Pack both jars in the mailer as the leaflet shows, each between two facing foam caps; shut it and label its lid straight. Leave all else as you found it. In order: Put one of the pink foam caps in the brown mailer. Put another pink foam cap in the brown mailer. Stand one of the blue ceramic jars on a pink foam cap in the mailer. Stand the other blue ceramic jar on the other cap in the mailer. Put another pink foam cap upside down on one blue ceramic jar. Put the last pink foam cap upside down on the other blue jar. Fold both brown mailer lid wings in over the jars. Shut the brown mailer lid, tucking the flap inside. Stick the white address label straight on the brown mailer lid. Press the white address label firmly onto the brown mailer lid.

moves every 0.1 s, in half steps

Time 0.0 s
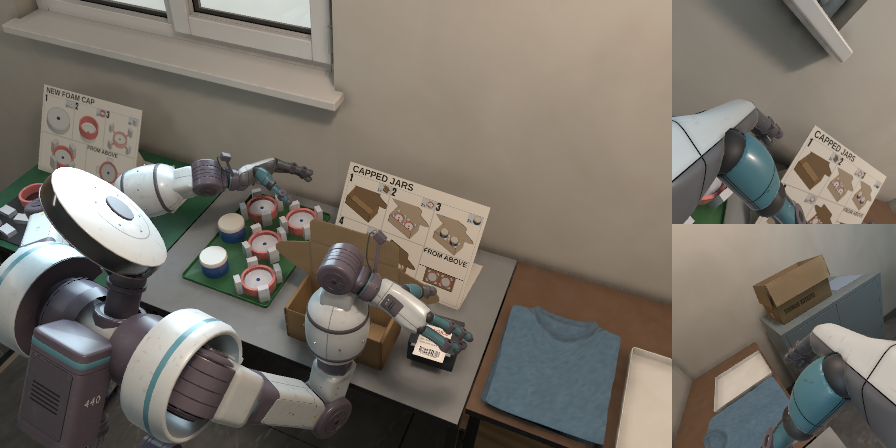C543 R558767468576557532539500408119t521486652i530630654m506630655e488849461 L469786597588531465466490406119t521513652i530370654m506370654e301791573

hold
Li499500500m500502500
Li497500500m500524498
Li494500500m500554482
Li493500499m502566454
Lm503546449
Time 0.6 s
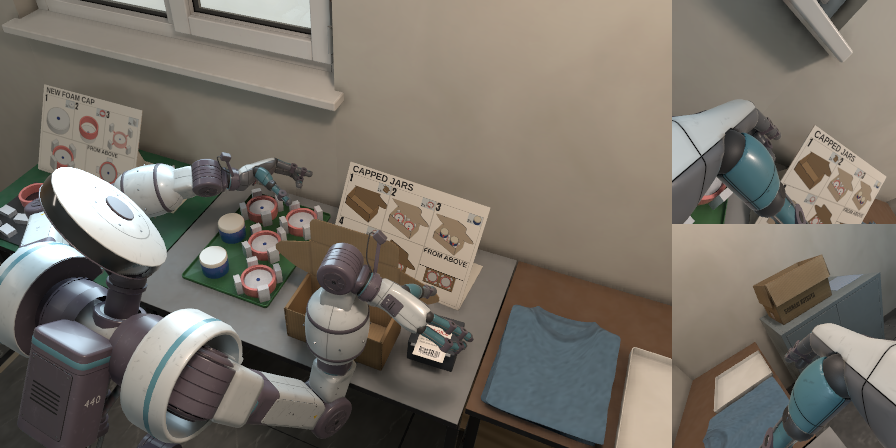C543 R558767468576557532539500408119t521486652i530630654m506630655e488849461 L469786597588531465466490406094t521514652i524372654m506426633e301791573

Lm502519465
Lm501505486
Lm500502492
Lm500500494
Ri499500500m500498500
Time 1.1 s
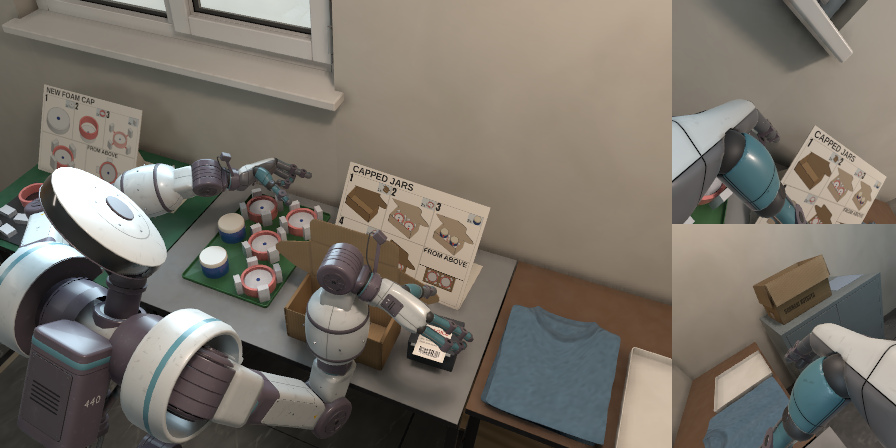C543 R558767468576557532539500408119t521486652i530630654m506630655e488849461 L469786597588531465466490406083t521514652i522374654m508446594e301791573

Ri497500500m500476498
Ri494500500m501446482
Ri493500499m502434454
Rm502454449
Rm502481465
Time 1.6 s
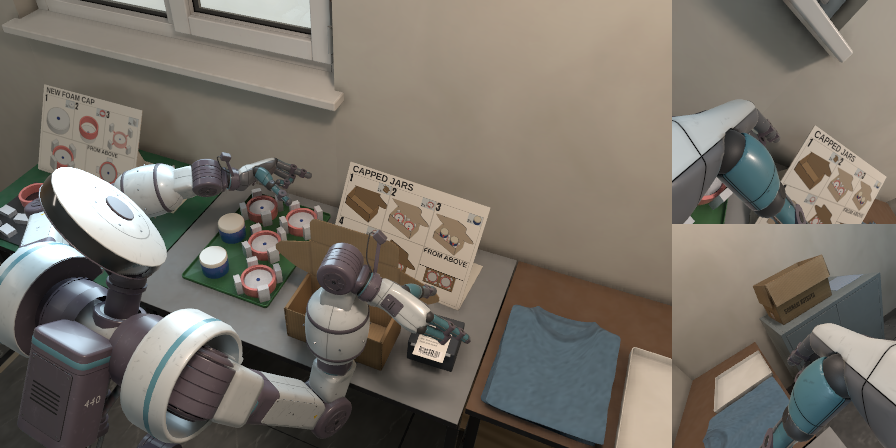C543 R558767468576557532539500408086t521486652i522626654m507559612e488849461 L469786597588531465466490406084t521514652i522374654m508445593e301791573

Rm501495486
Rm500498492
Rm500500494
R500496500m500500496 L500496500
R500488500e490490512 L500488500e506514492
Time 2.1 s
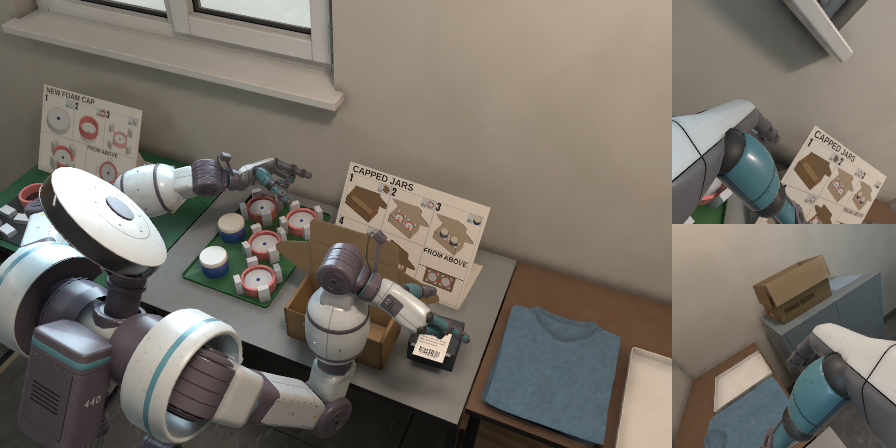C543 R558767468576557532539500408083t521486652i522626654m508555593e488849461 L469786597588531465466490406084t521514652i522374654m508445593e301791573

R500478500e482478518 L500476500e510518486
R498466500e478466520 L500466500e512512482
R498458498e480458518 L500456498e514500484
R500448498e486450520 L500446498e514492484
R500440500e492442526 L500440500e516486488
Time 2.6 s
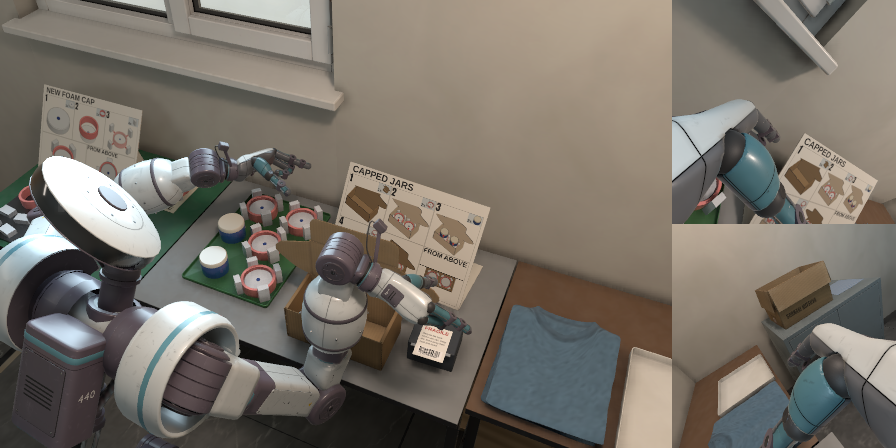C543 R558757467576557532539500408083t521486652i522625654m508554593e485839466 L469776597588531465466491406084t521514652i522374654m508445593e305793569

R500446502e490446518 L500446502502500500500e514480488
R500450500502500498500e488450512 L500448500e510476490
R500456498e486456506 L502454498e508474490
R500456498e488454508 L500452500e508472490
R500458500e486456506 L500458500e506472490
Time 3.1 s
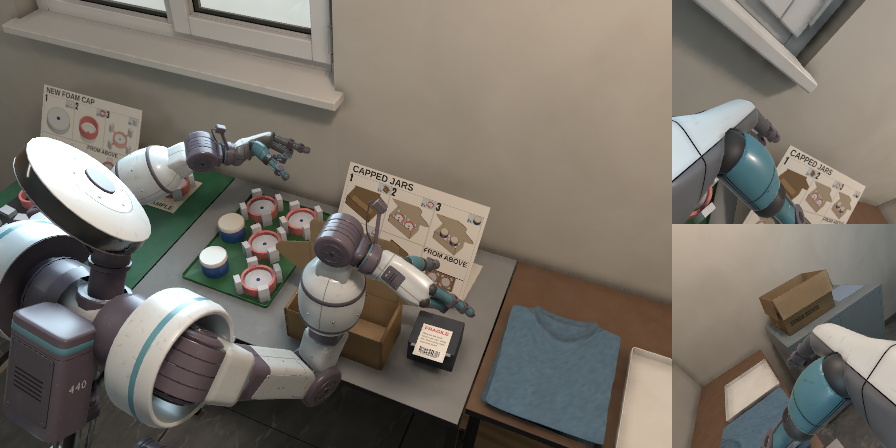C543 R558744467576556533539501408083t521486652i522625654m508554593e482826470 L469763597588531465466491406084t521514652i522374654m508445593e307786567

R500458502e486456504 L500458500e506470490
R500456500e488454504 L500456500e508470490
R500456500e486452504 L500454500500500498500e508468488
R500454498e484450504 L500452500e506466488
R500452500e482450504 L500452500e508464488
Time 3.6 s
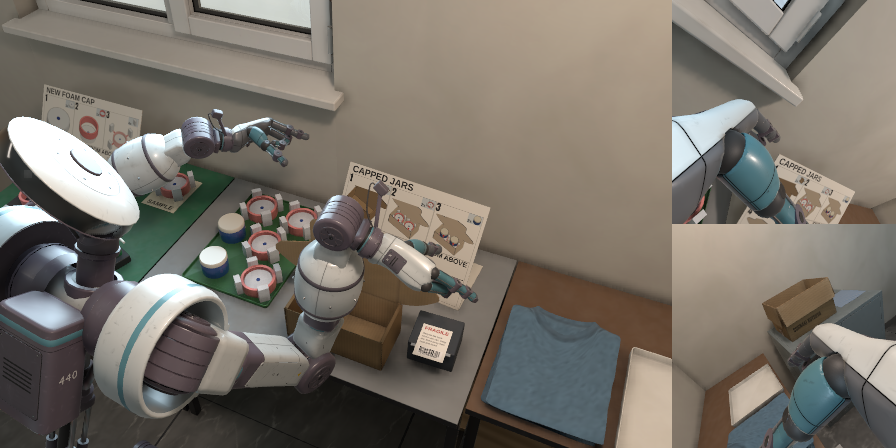C543 R558733467576556533539500408083t521486652i522625654m508554593e479814471 L469751597589530465466492406084t521514652i522374654m508445593e309778564

R498452500e482448504 L500450500e508462488
R498458500e478452498 L500456500e508462486
R500456498e478450498 L500456500e506462484
R500454498e476448498 L500452498e508460484
R500454500e474448498 L500454498e508460482
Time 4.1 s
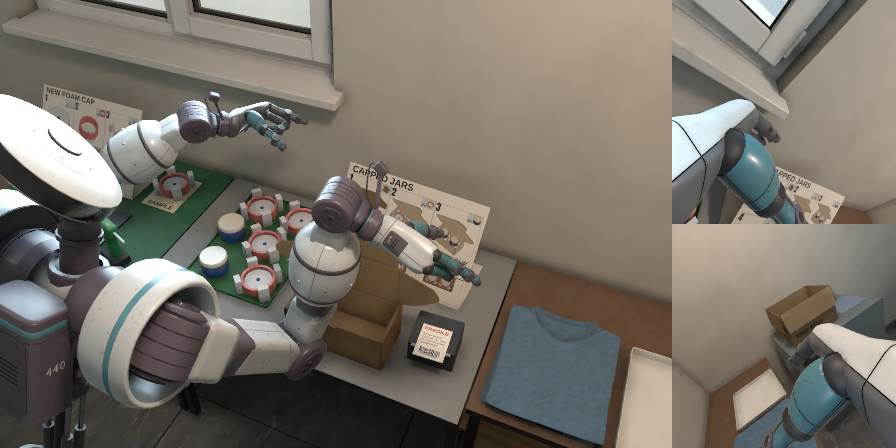C543 R558721467576556533540500408083t521486652i522625654m508554593e474801471 L469739597589530465466492406084t521514652i522374654m508445593e311768561

R500458500e470450496 L500460500e508462480
R500460500e468450494 L500462502e508464478
R500466500e462452491 L500466500e510466474
R500474500e456458485 L500478500e508468470
R502486502e458468485 L500492500498500502500e508482472
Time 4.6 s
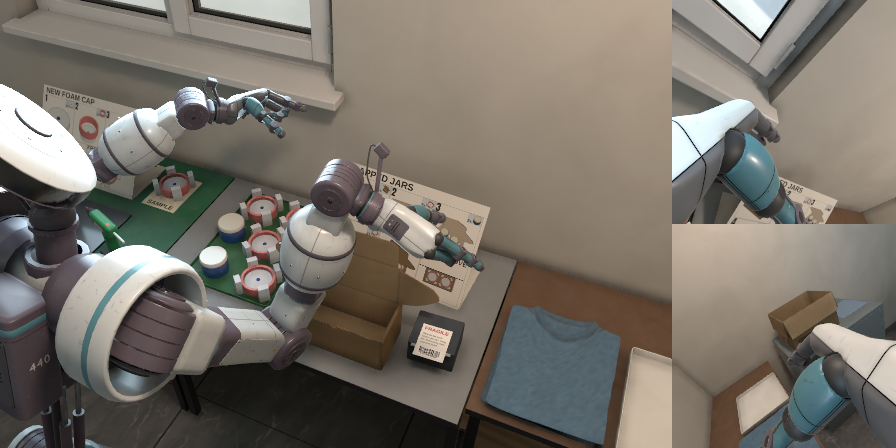C543 R558711467576556533539500408083t521486652i522625654m508554593e465789469 L469730597589530465466492406084t521514652i522374654m508445593e313759555

R502500504498500502500e470484494 L502506500e512502478
Re486498500 L502514500e510514488
R500502502
hold
hold
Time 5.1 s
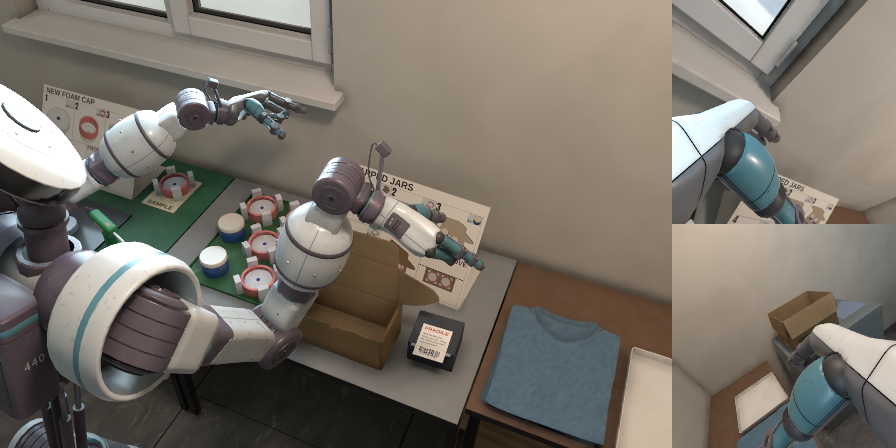C543 R558712468575557532539500408083t521486652i522625654m508554593e461787468 L470731597588530464466490407084t521514652i522374654m508445593e315760551

hold
hold
B498496498
B495491496
B492484493
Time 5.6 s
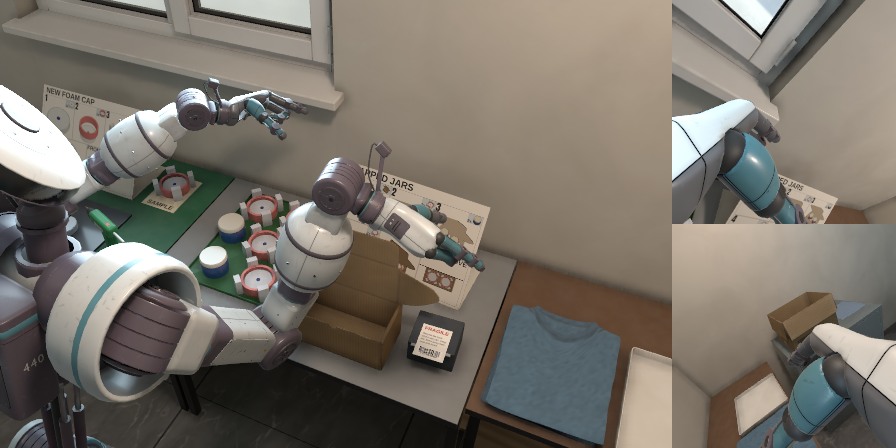C543 R558711466576557532539500408083t521486652i522625654m508554593e462787467 L471731596588530464465490407084t521514652i522374654m508445593e316760550

B489478490
B486473487
B483469486
B482466485
B481464484
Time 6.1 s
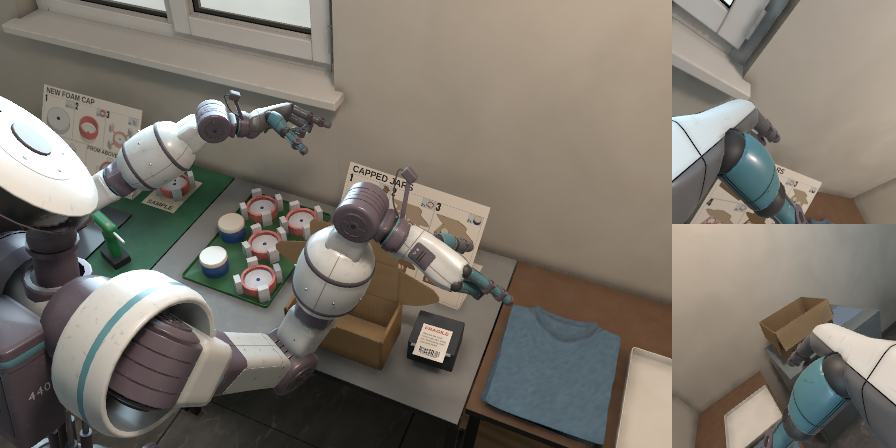C543 R569712444577557529535500406083t521486652i522625654m508554593e472787450 L487731578587530460461491408084t521514652i522374654m508445593e330760540

B480463482
B479462482
B480463483
B481464484
B483467485
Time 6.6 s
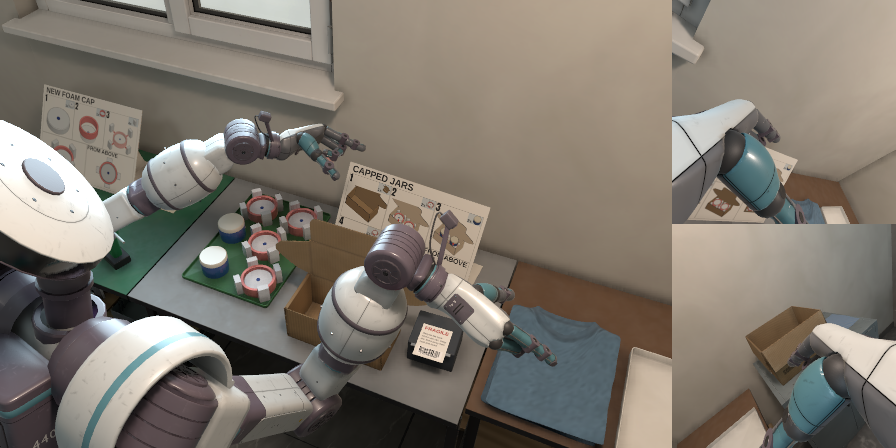C543 R581712414578557524529500404083t521486652i522625654m508554593e485787426 L507731552584530455456491411084t521514652i522374654m508445593e348760524

B484471486
B487475488
B490480490
B493486493
B496492496
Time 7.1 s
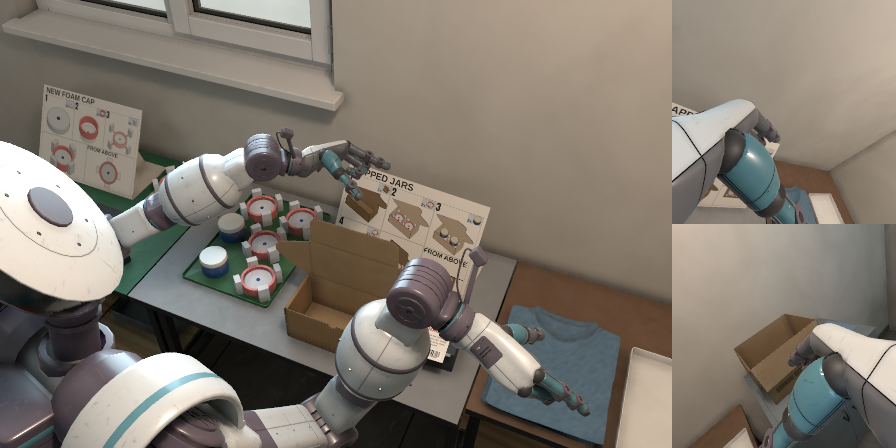C543 R588712394579557521525500403083t521486652i522625654m508554593e492787410 L520731535582531452452491413084t521514652i522374654m508445593e360760514

hold
hold
hold
hold
R502500498
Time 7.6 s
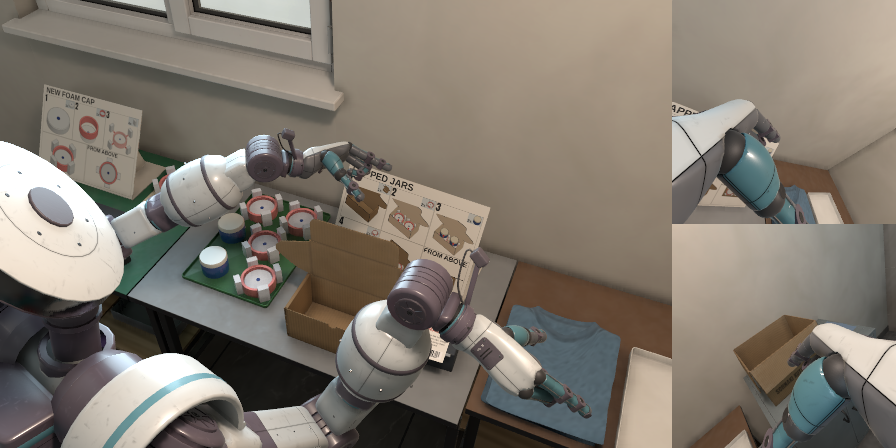C543 R588711394579557521525500403083t521486652i522625654m508554593e492787409 L520731535582530452452491413084t521514652i522374654m508445593e360760513

hold
hold
hold
hold
L494506508504502504500
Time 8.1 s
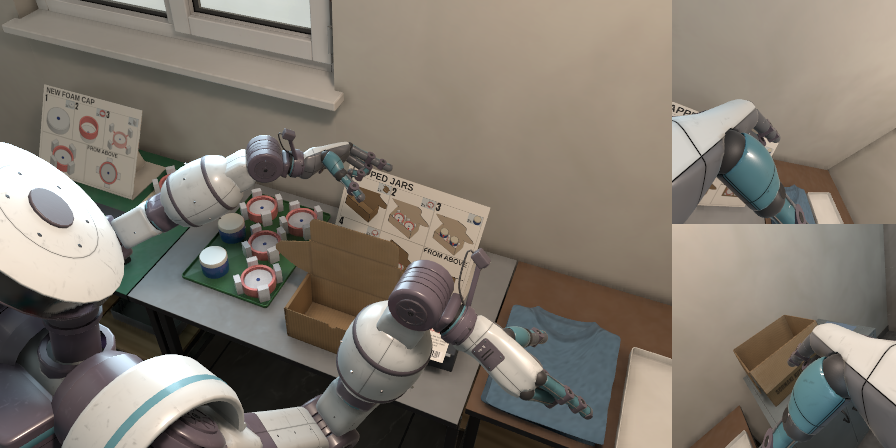C543 R588711394579557521525500403083t521486652i522625654m508554593e492787409 L520731535582530452452491413084t521514652i522374654m508445593e360760513

L486516518510502508500t500499501i499502501
L474526534518504512500t500495501i500506500
L463536544524508514500t500492501i500509500
L455546553530510518500t500489501i500509500
L451556559536512520500t500489501i500509500
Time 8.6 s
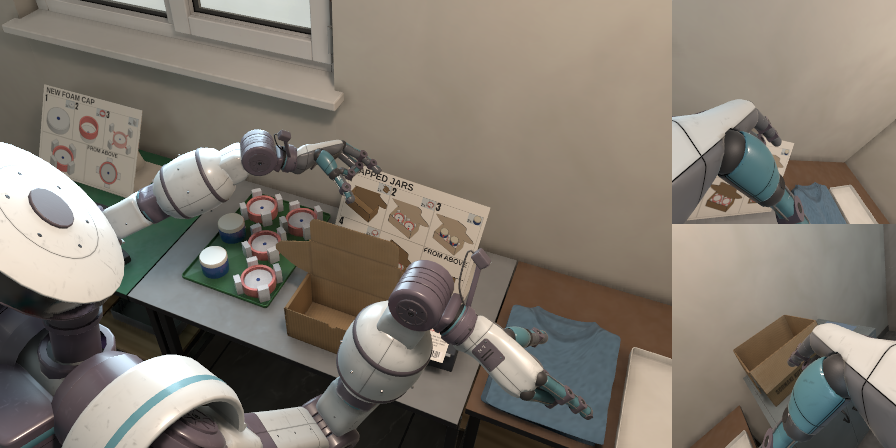C543 R588711394579557521525500403083t521486652i522625654m508554593e492787409 L513739543576547454448500414071t522506654i522384654m508445593e354754516

L451558561538512521500t500493499i500510500
L451560561540512523500t500495499i500510500
L451564559540510525500t500493499i500510500
L453564557540510525500t500491500i500511500
L453566555540508527500t500490500i500511500e476474508
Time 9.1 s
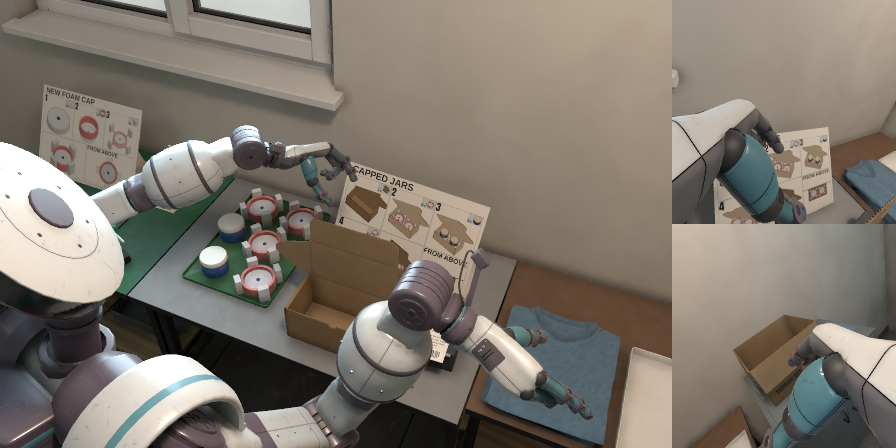C543 R588711394579557521525500403083t521486652i522625654m508554593e492787409 L500756559560574468438517423049t522492653i522401655m508445593e346747519

L453566555540506529500t500489500i501511500e480474508
L453566553540502533500t500489500i501511500e484478508
L453568551538502535500t500490500i501506500
L451568549538502535500t500490500i500505500
L451568551538502537500t500490500i500504500
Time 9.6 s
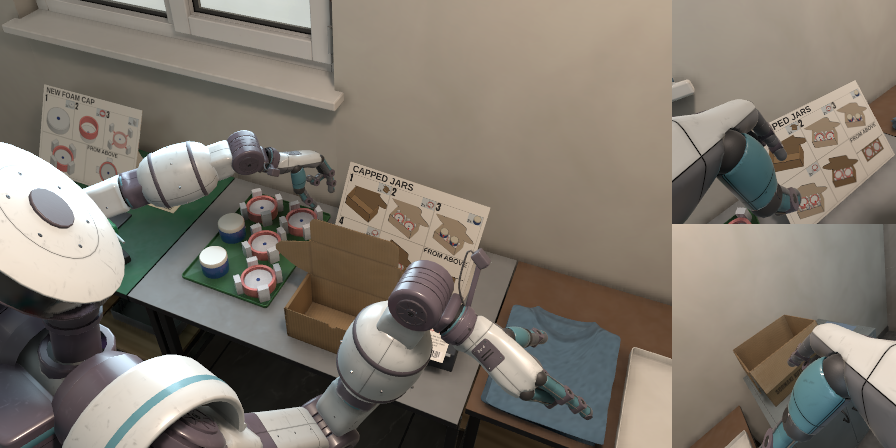C543 R588711394579557521525500403083t521486652i522625654m508554593e492787409 L487774574536593495430524433027t522476653i523414655m508445593e341742520

L449570549537500539500t500498500i500501500
L449570547537500539500t500493498i501510498m500500498
L447570547537500539500t500499500i500501500m500501500
L447572545535500538500t500496500m500500501
L447572545536500536500m500500501
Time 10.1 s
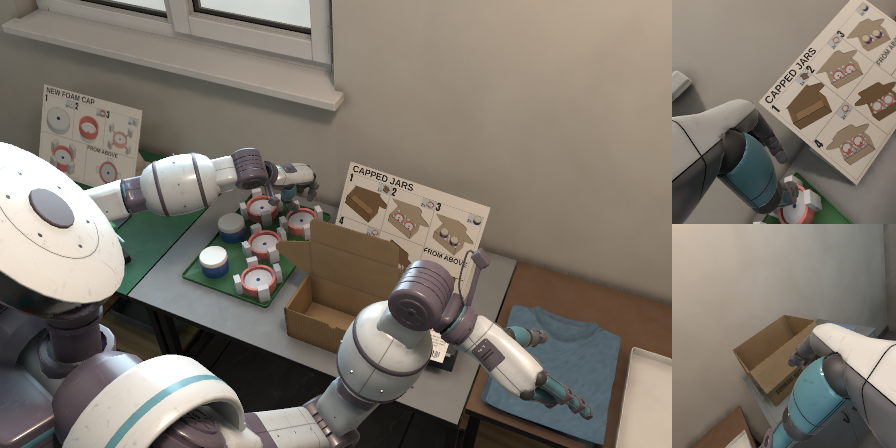C543 R588711394579557521525500403083t521486652i522625654m508554593e492787409 L472792588504596526422519441017t522470653i523418654m508446593e341743520

L445574543536502536500t501491498i501509498m500500499e502508496
L445576541536502536500t501480495i503521494m500501496
L447574537534502532500t499500500i500499500m500500501
L456576529530502526500t499507502i498489502m500500502
L468566522524502520500
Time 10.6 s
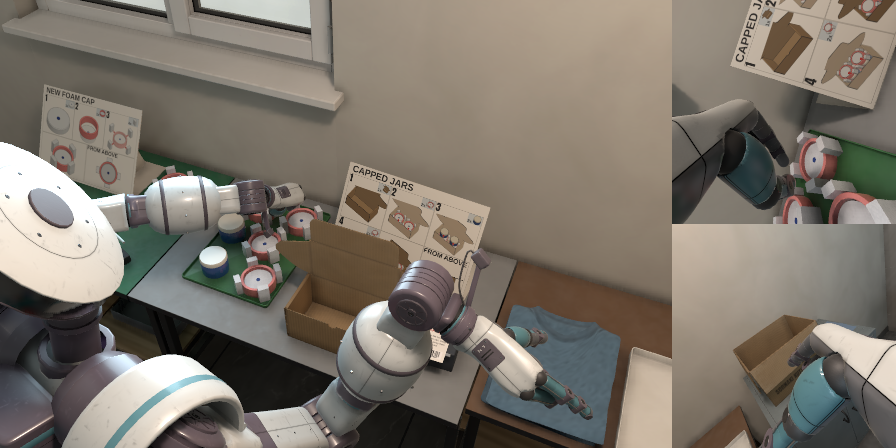C543 R588712394579557521525500403083t521486652i522625654m508554593e492787409 L458810599479582553416512447008t521462652i524422654m508446593e341747518

L482552512516502514500i499495501
L494536504508502508500
L498520502
L500508500502500500500
hold
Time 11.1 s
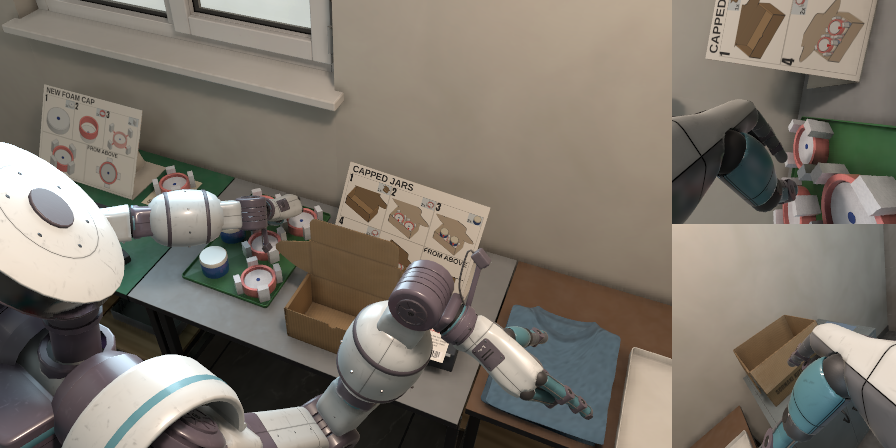C543 R588711394579557521525500403083t521486652i522625654m508554593e492787409 L455818601474576559415510449015t521467653i523417655m508446593e343751516

hold
hold
L498510494
L496522486e496504498
L494534484
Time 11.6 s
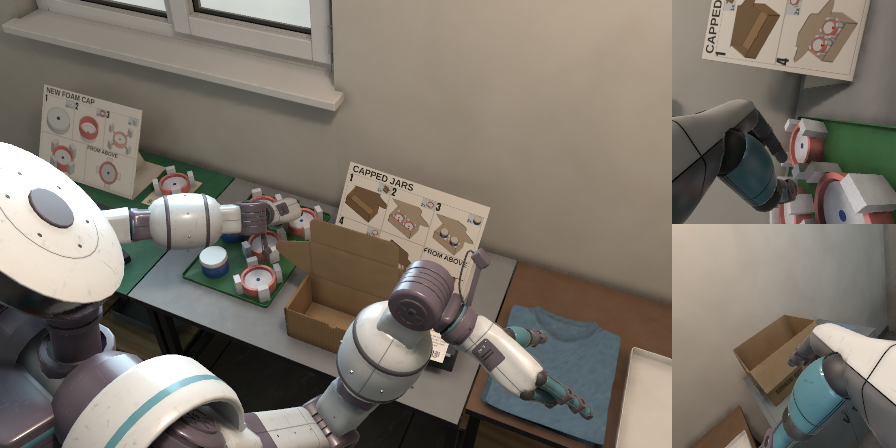C543 R588712394579557521525500403083t521486652i522625654m508554593e492787409 L455821599474576559415511449015t521467653i523417655m508446593e342752516

L494534488
L496536492
L500536496
L502532498
L500526500
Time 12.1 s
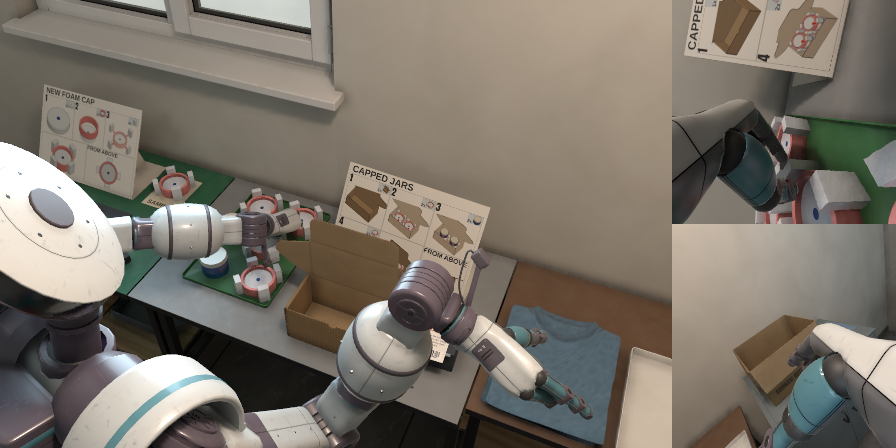C543 R588711394579557521525500403083t521486652i522625654m508554593e492787409 L454830598474576559415511449015t521467653i523417655m508446593e343755514

hold
L498506500
hold
Lt500496500i500502500
Lt500495500i500504500
Lt500495500
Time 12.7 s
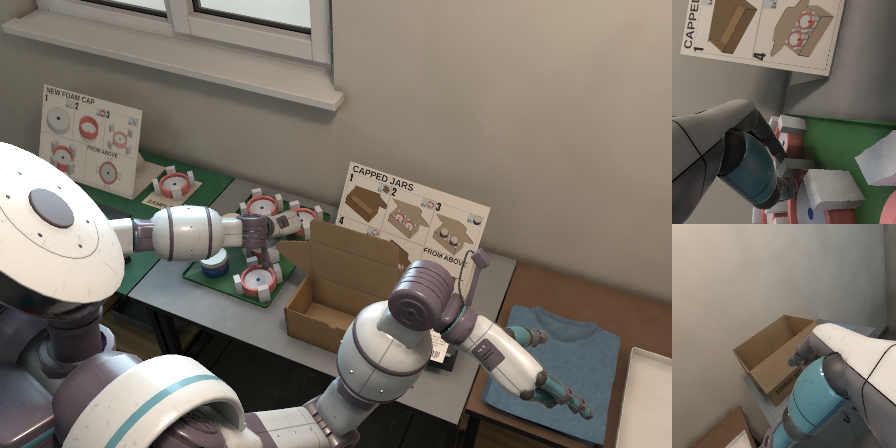C543 R588711394579557521525500403083t521486652i522625654m508554593e492787409 L454831598474576559415511449010t521463653i523420655m508446593e344756513

Lt500496500i500504500
Lt500496500i500504500
Li501504500
Lt500496500i501504500
Lt500501500i500501500
Lt500497499i500503499m500500498
